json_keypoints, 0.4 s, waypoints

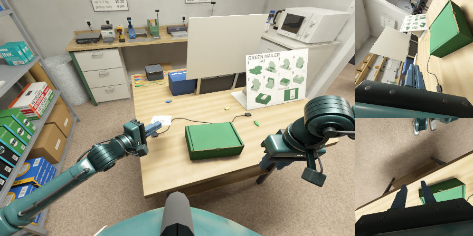R 334 -270 173, 11 0 -99, 1 100 1, 36. L 496 73 168, 75 -64 -16, -21 -1 -98, 0. Base. Head 0 43. Camera 112 0 563, 73 0 -68, 0 -100 0
{"right": {"points": [320.8, -270.2, 292.6, 333.3, -297.5, 173.1, 333.9, -241.7, 173.5]}, "left": {"points": [406.0, 149.5, 187.4, 494.1, 72.7, 158.5, 498.4, 72.9, 178.2]}, "base": [0.0, 0.0, 0.000], "head": [0.000, 0.749]}

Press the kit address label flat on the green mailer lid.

{"right": {"points": [320.8, -270.2, 292.4, 333.2, -297.5, 172.9, 333.8, -241.7, 173.2]}, "left": {"points": [403.5, 115.0, 186.8, 493.0, 39.8, 157.8, 497.3, 40.0, 177.4]}, "base": [0.0, -0.1, 0.000]}
